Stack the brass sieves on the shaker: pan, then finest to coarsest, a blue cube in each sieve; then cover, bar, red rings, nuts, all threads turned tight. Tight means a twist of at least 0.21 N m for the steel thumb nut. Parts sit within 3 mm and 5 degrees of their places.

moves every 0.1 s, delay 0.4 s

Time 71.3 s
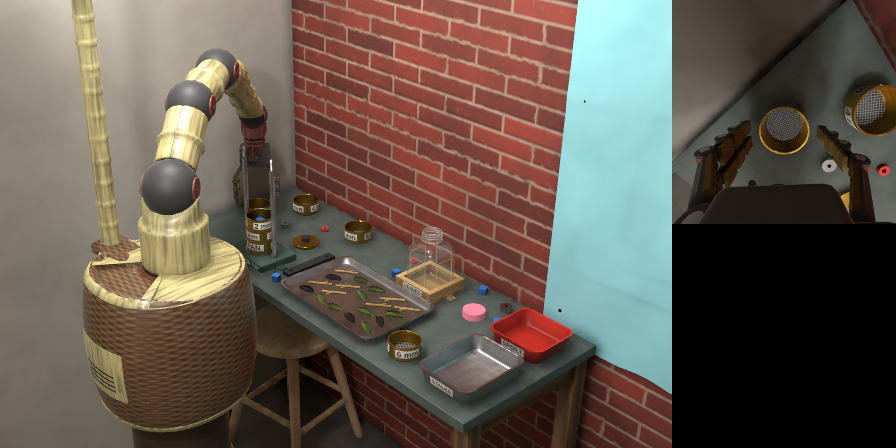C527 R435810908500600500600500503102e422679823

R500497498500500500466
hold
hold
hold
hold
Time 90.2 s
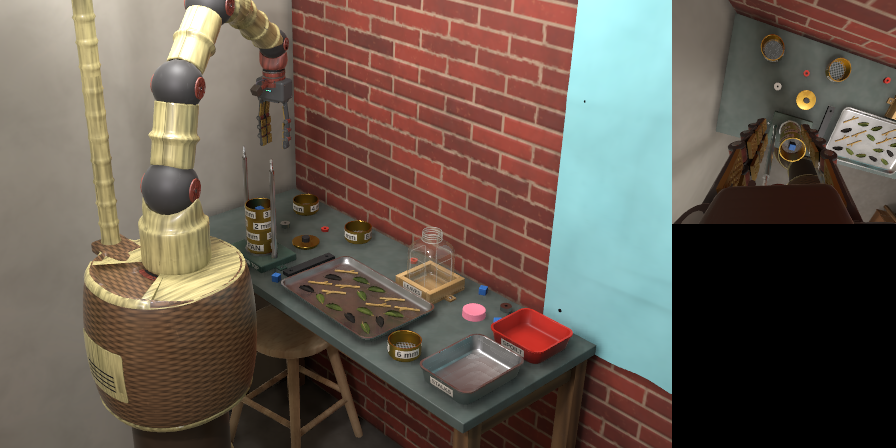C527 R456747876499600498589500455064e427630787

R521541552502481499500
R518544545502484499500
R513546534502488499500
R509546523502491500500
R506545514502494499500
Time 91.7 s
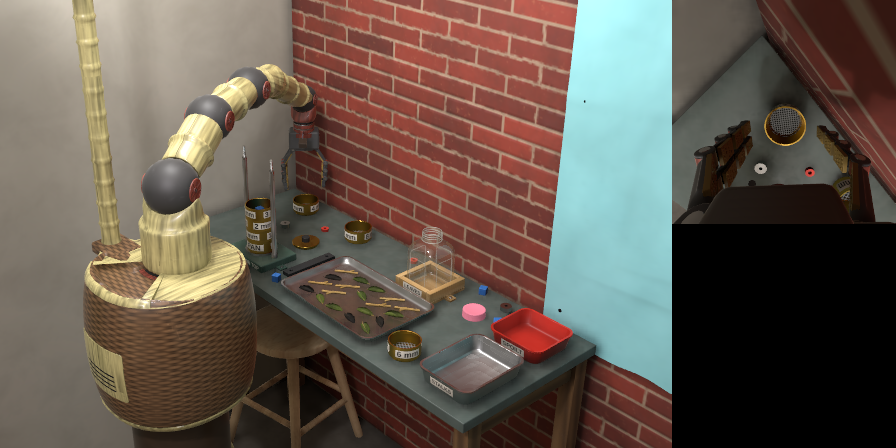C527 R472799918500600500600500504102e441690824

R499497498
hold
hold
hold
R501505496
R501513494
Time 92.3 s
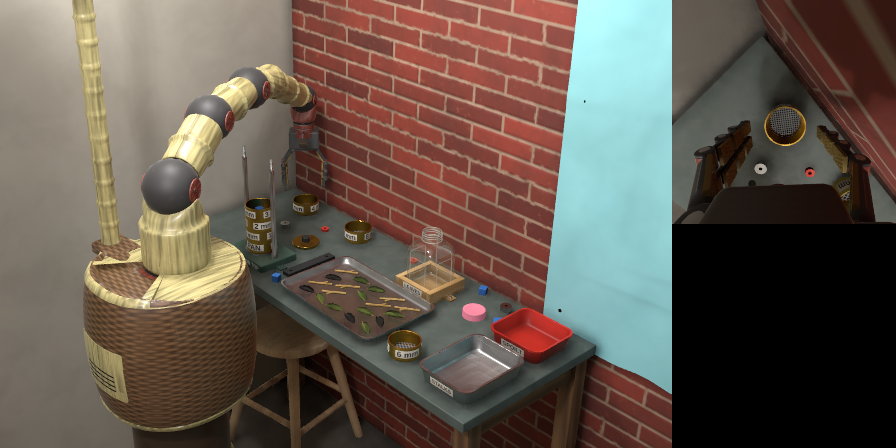C527 R472799918500600500600500504102e441690824

R501518493
R501517495
R501515497
R500515497
R500513498
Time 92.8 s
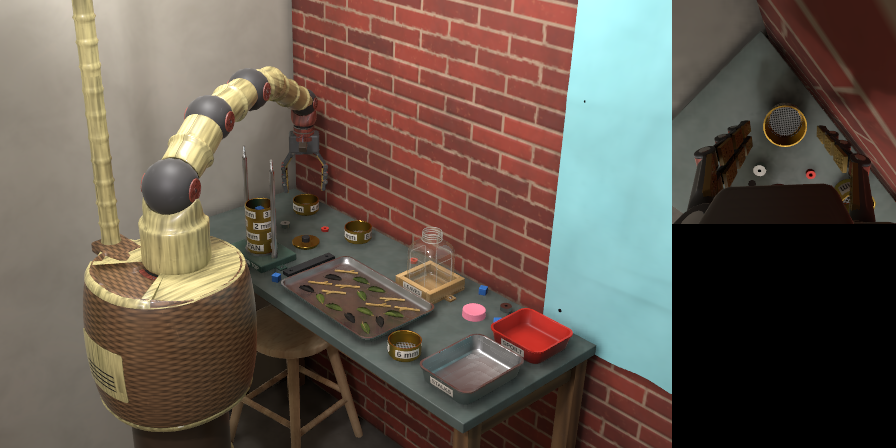C527 R472804917500600499600500504102e441692824

R499511498
R500506498
hold
hold
R499497498501500500466
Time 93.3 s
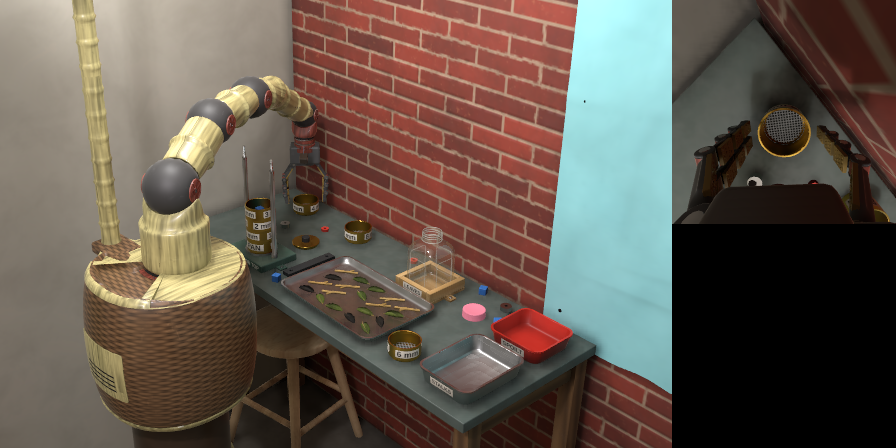C527 R472812916500600500600500504102e442697825

hold
R499498498500500500500
hold
R500498498
hold
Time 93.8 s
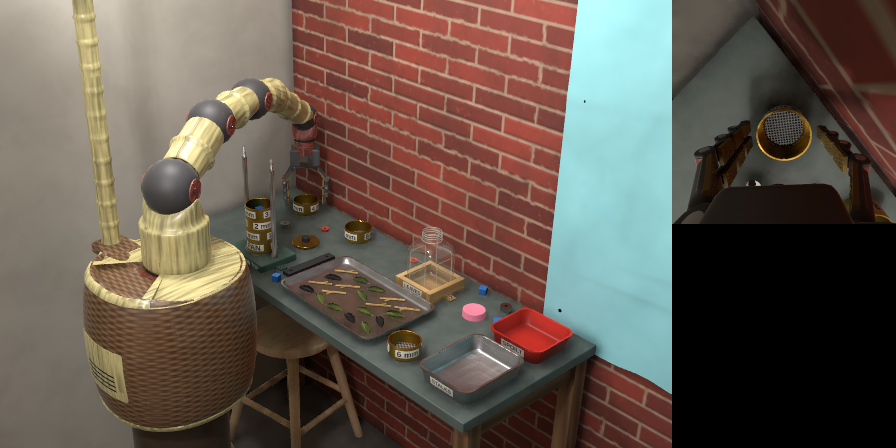C527 R472813916500600500600500504102e442697825

hold
hold
hold
hold
hold
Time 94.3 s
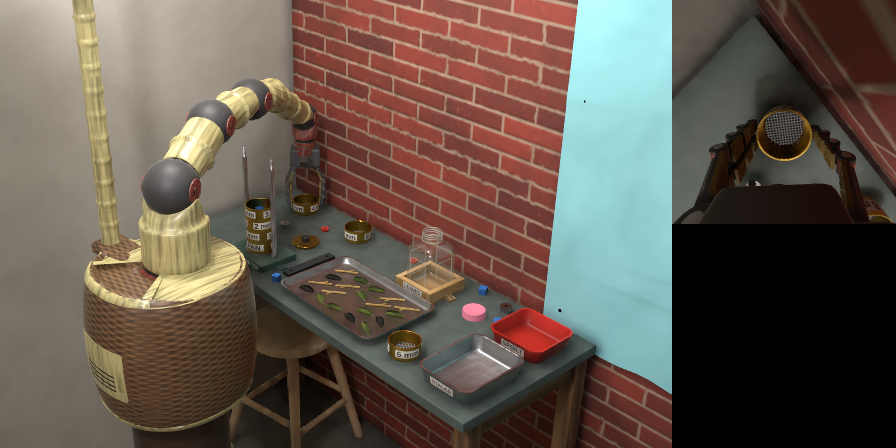C527 R472813916500600500600500504080e442698825

hold
hold
hold
R500486498
R499473498
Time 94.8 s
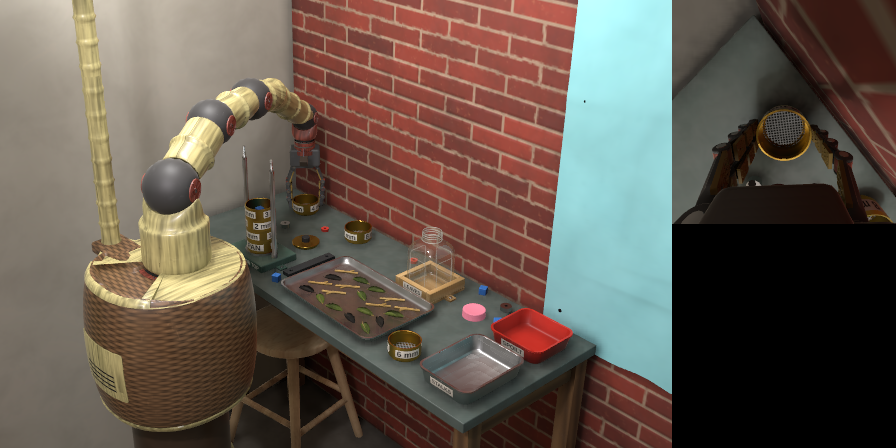C527 R472813916500600500600500504079e442698825

R500457498
R499451495
R499449491
R498450484
R497450472
R496447461
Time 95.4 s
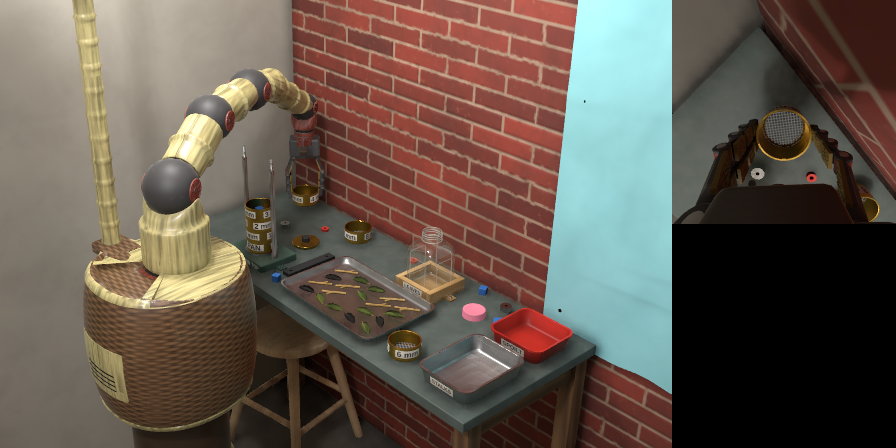C527 R472800916500600500600500504079e441687823

R494446452
R491448447
R488451444
R485452445
R481453446
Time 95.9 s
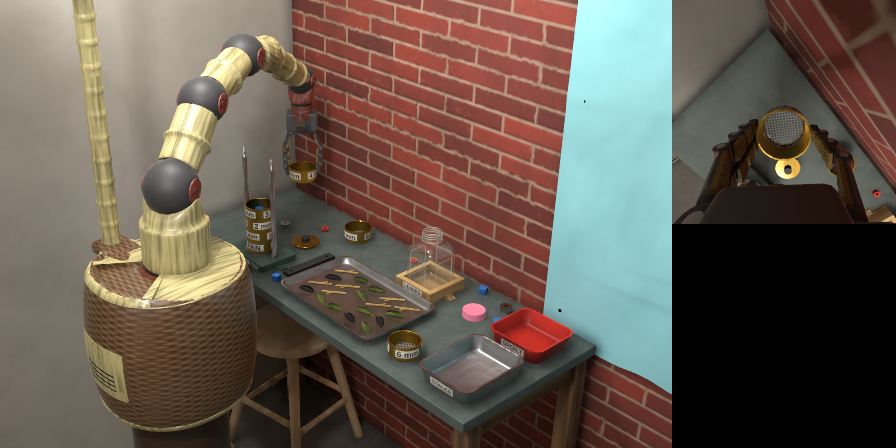C527 R471775901500600501600500504079e438659810

R477454446
R473455447
R471455447
R469456448
R468459448499501500500
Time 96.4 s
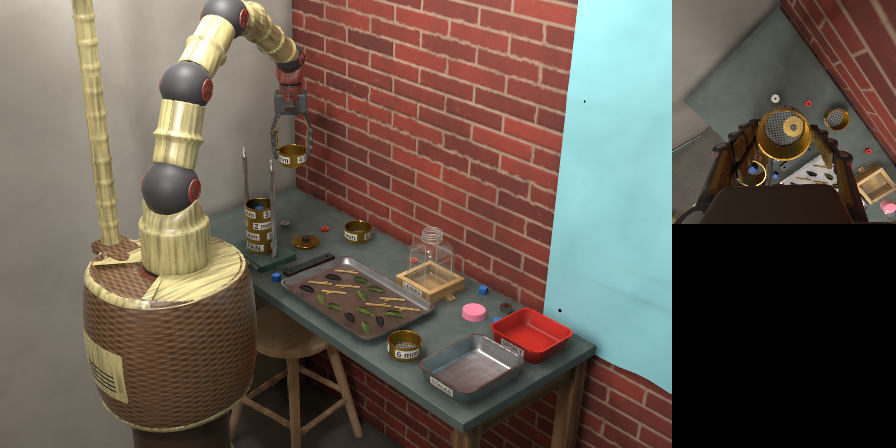C527 R462752875500600501600500504079e430631786

R469470451
R472486455
R482514471
R492537487
R499552498
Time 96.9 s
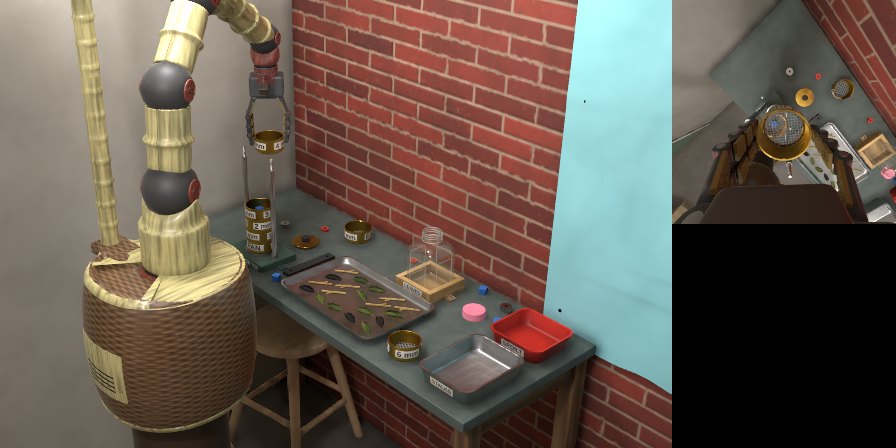C527 R448732849501600501600499503079e418614759

R501553500
R500551498
R499547496
R499539497
R499528498
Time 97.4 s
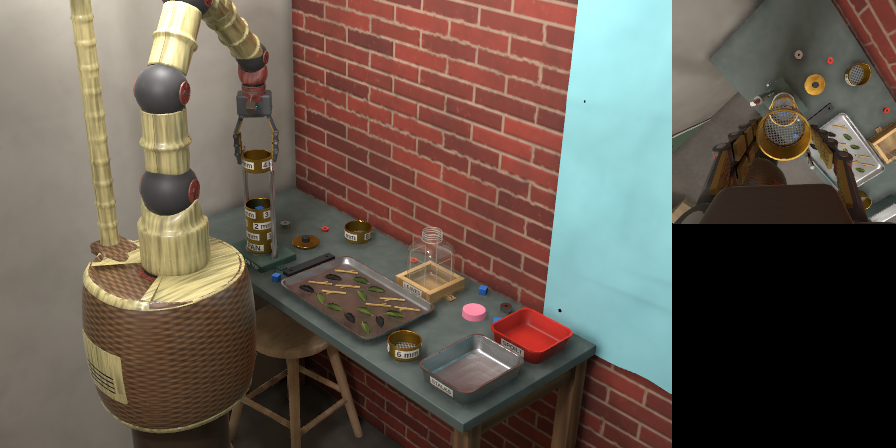C527 R443750842500600499600500503079e418617762

R500514499
hold
hold
hold
hold
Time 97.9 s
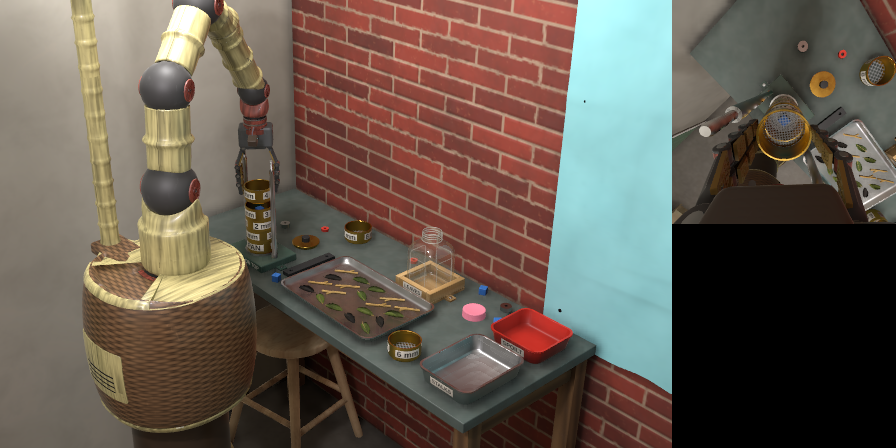C527 R443768842500600500600500503079e421624771

R499504499
R499509499
R499511498
R500508499
R500504498
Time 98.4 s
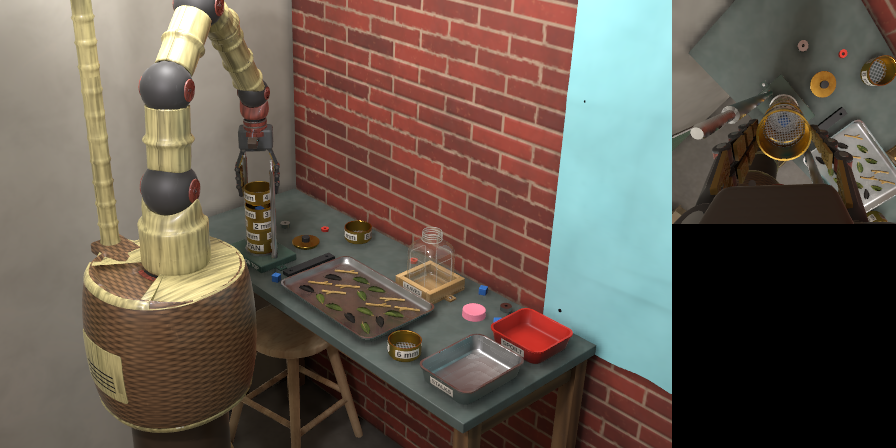C527 R443769842500600500600500503079e421624771

hold
hold
R500499498500500500513
hold
hold
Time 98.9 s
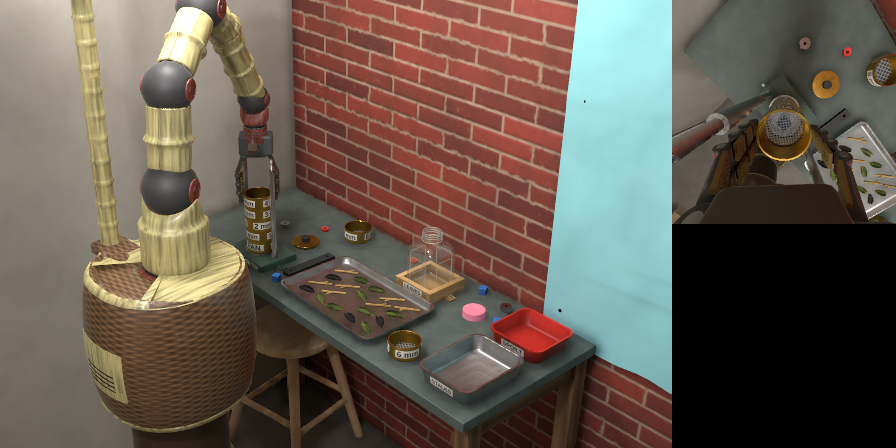C527 R443773842500600500600500503079e422626773

hold
hold
hold
hold
hold
R499487499
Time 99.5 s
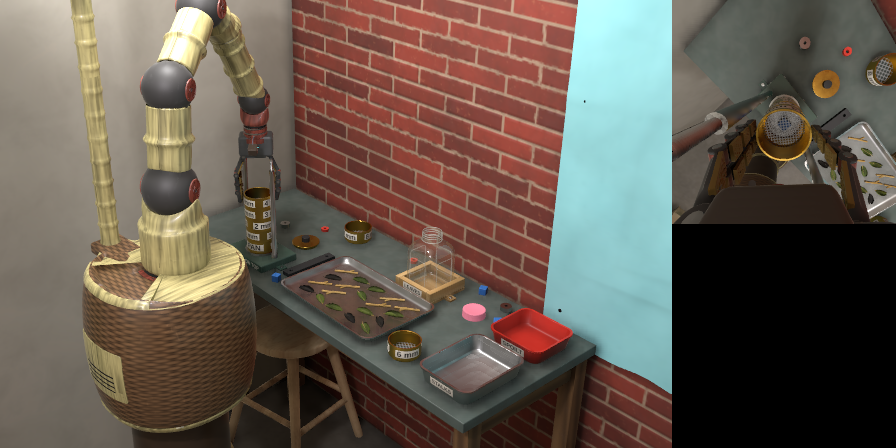C527 R443773842500600500600500503092e422626773

R500473499
R500453499
R500440498
R500430499
R502429498500500500460
R514434494500501500460
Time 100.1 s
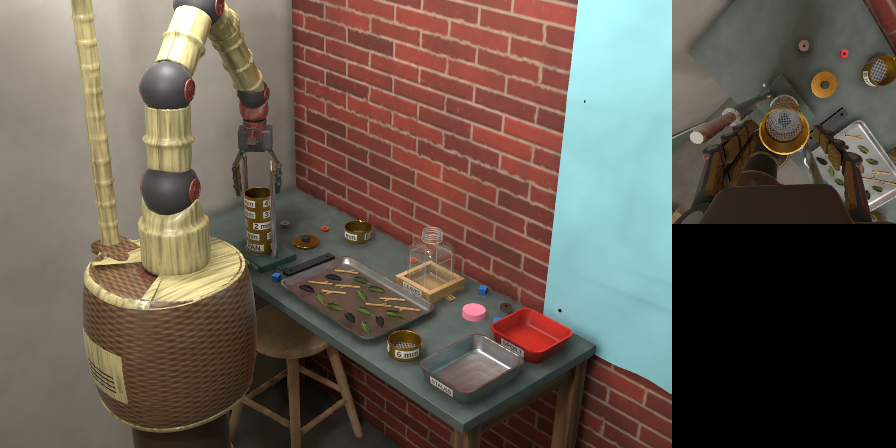C527 R443764842500600500600500503092e420622768

R529445487500503500460
R547469480500505500500
R560492475500506499500
R567507472501507498460
R567510472501507498460
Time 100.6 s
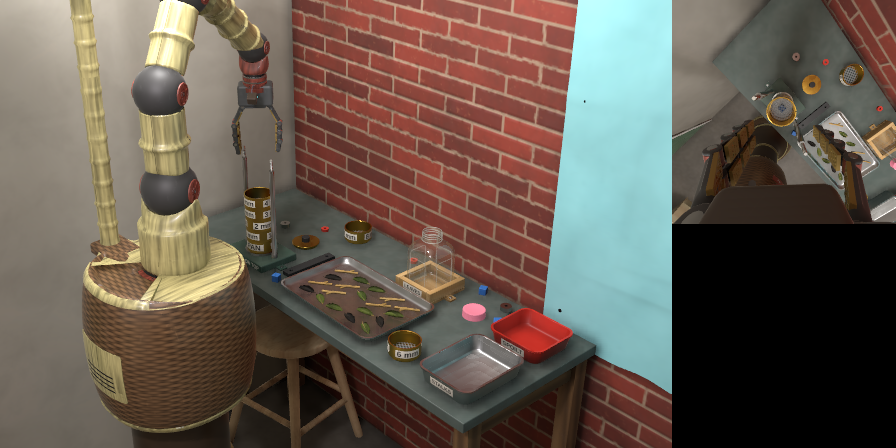C527 R447732840500600501600500501092e416612751

R566511471501507498462
R566511471501507498500
R567511471501507498500
R567511472501507498500
R567512472501507498500
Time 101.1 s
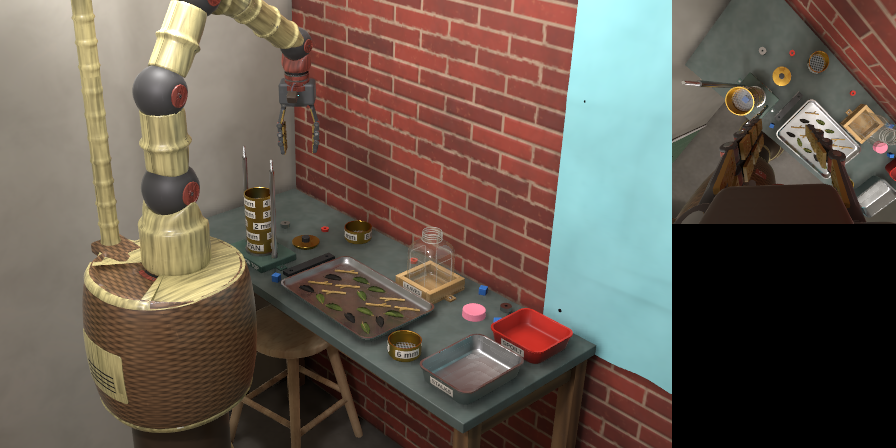C527 R479733827501600503600500490060e425613749

R566512471502507498500
R566511471502507498500
R567511471501507498500
R567511471501507498500
R567513472501507498500
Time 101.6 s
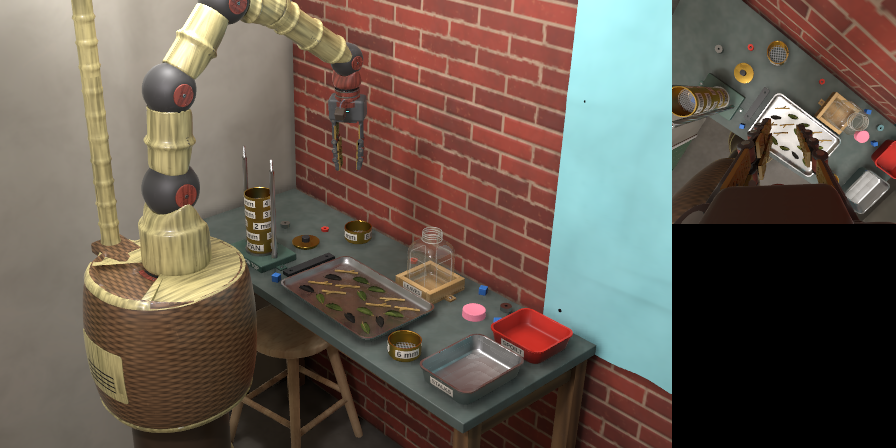C527 R512739814502600506598499478040e440617751

R566515472502508498500
R565519473502508498500
R563524474502508498500
R560530476502507498500
R556538478502508498500
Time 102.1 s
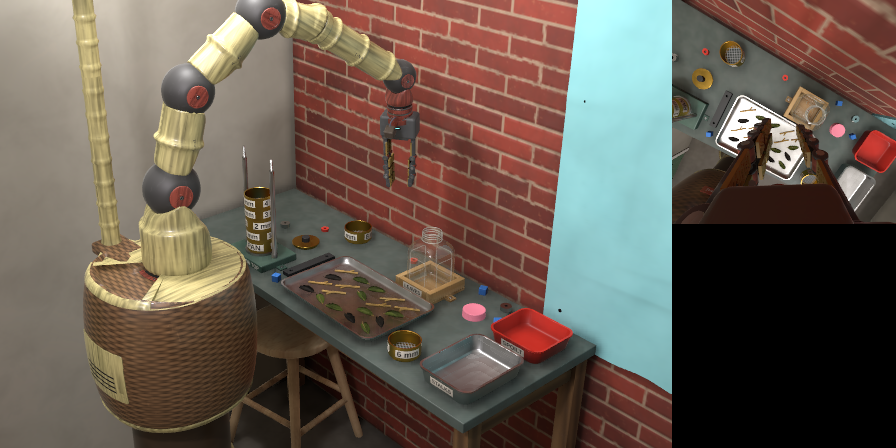C527 R545746801504600508594499466040e460626751

R551545481502508498500
R544553485502508498500
R538558489502507498500
R531561492502506498500
R527560494501506498500
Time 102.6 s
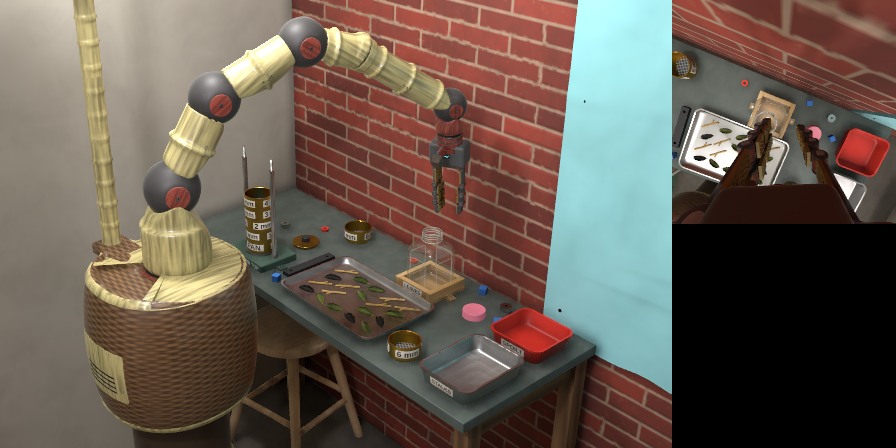C527 R574762790506599511589500454040e482644750

R520554496501505499500
R515547499501503499500
R509537500
R504528501500501498500
R501515501
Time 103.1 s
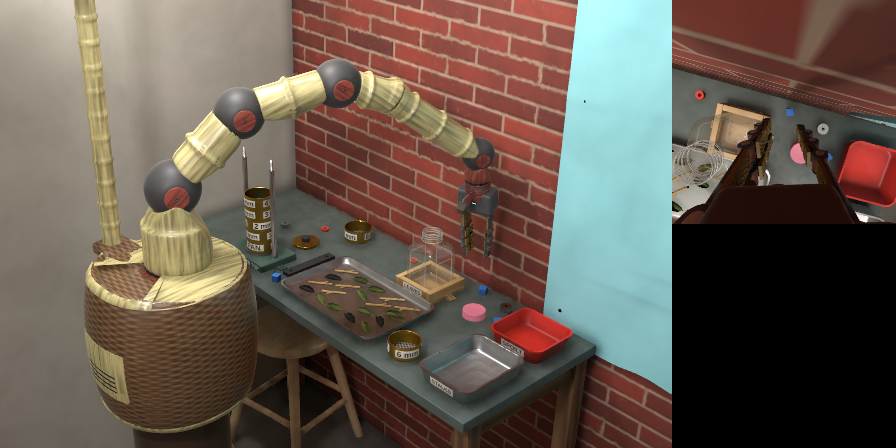C527 R590791786507599512584501445040e499667750

R499505501
hold
hold
hold
hold
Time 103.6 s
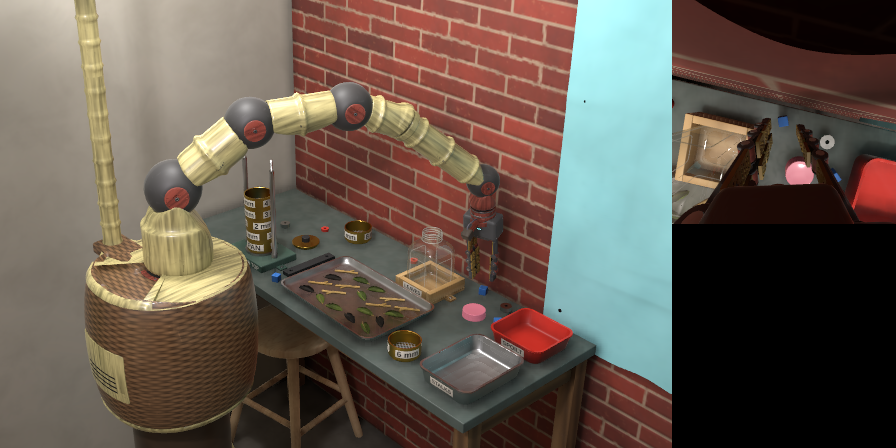C527 R593804787509599513583500444039e503677751

R498498501
hold
R498498501
hold
hold
R499506501500496500500
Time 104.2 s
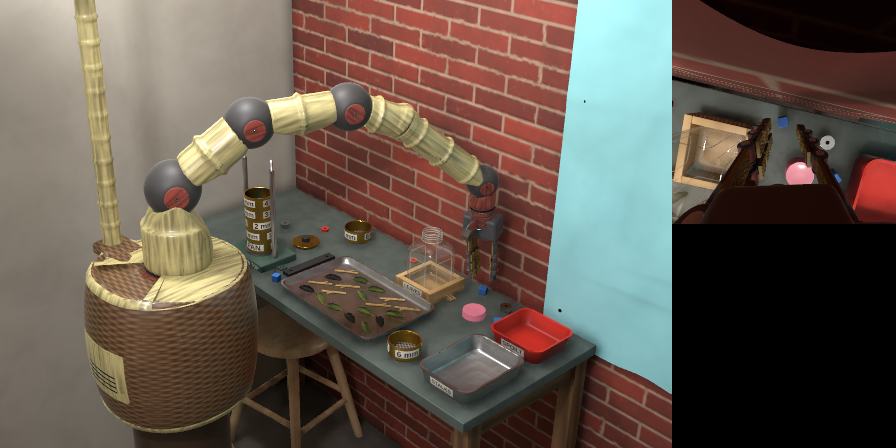C527 R593804787509599513583500444040e502677751

R500514502500493500500
R500519503500492500500
R501517503501493500500
R500514503
R499512501
R499505501500500499500
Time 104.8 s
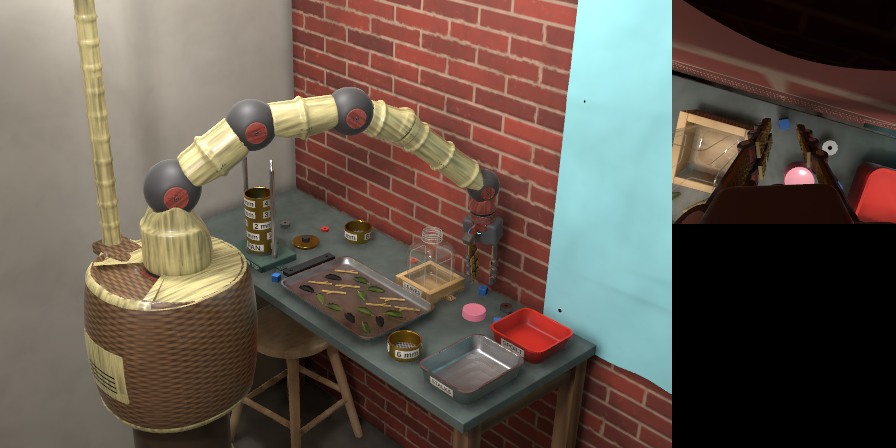C527 R593809788508599513587500450040e504681752

R499501500
hold
R498498500500500500470
hold
hold
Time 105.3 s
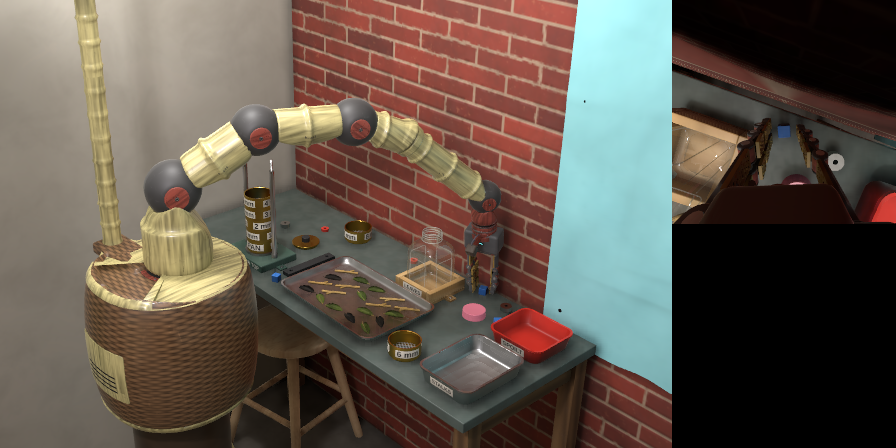C527 R594815789507599514588500453040e505686752

R499498500
hold
hold
hold
hold
hold
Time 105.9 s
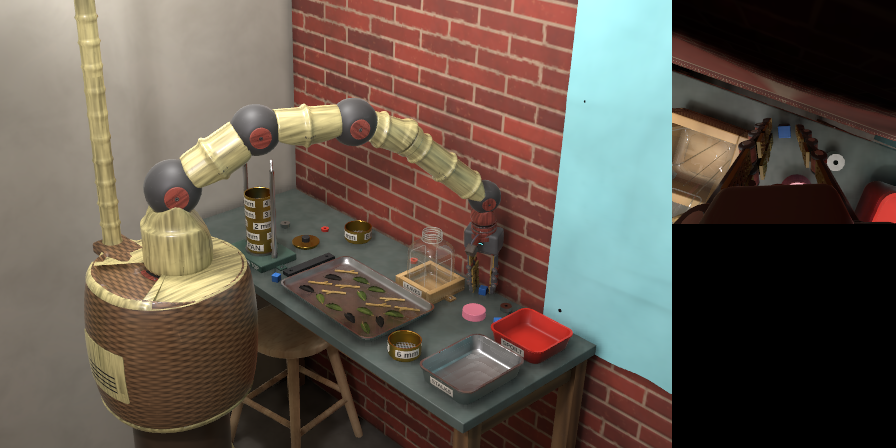C527 R594815789507599514588501453031e506686752

hold
hold
hold
hold
hold
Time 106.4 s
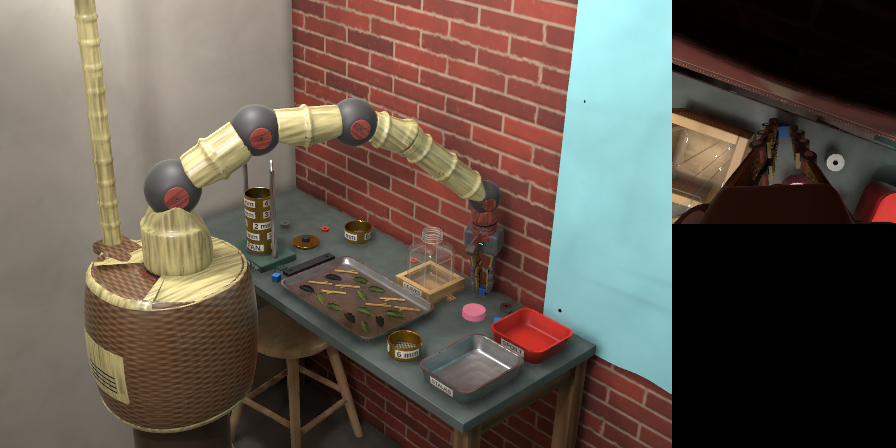C527 R594815789507599514588501453018e506686752

hold
hold
R498497500
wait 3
R499486500
R498472500
R496457501
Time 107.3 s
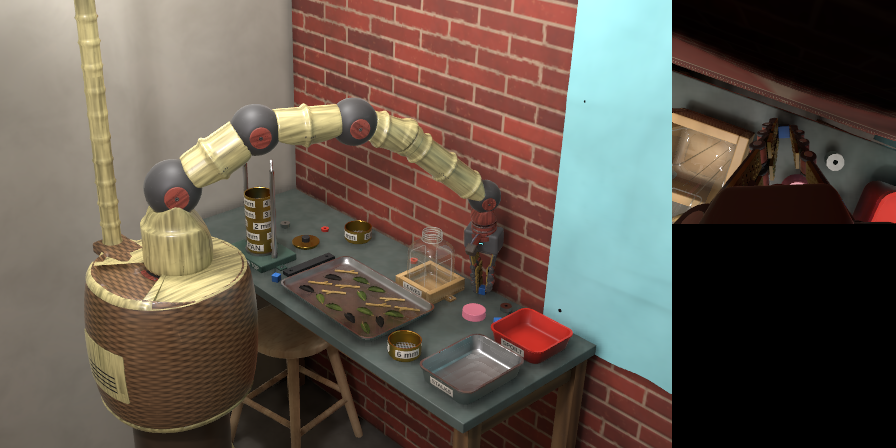C527 R594814789507599514588500453017e505686752

R490452502500501500500
R483445505499502500500
R477440507499503501500
R472434510499504501500
R467434511500504502500
R461437515499505502500
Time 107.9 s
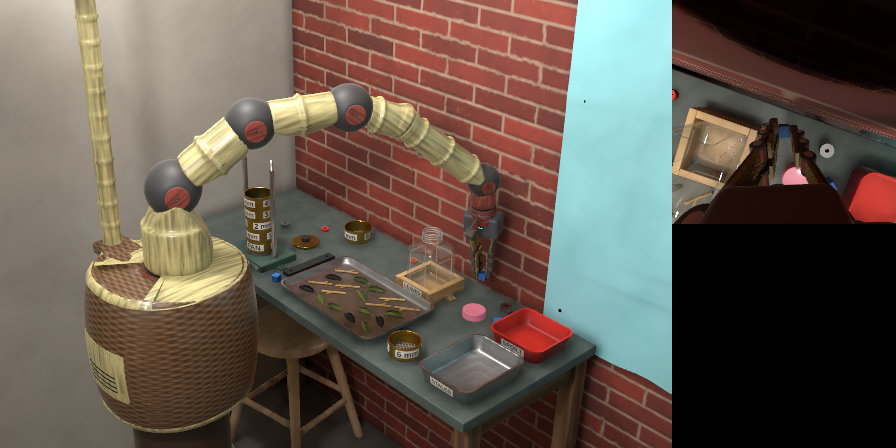C527 R593801789508599514588500453017e502675752

R455443519499505502500
R448453525499505501500
R442463530499505501500
R437475534499505502500
R436483536500505502500
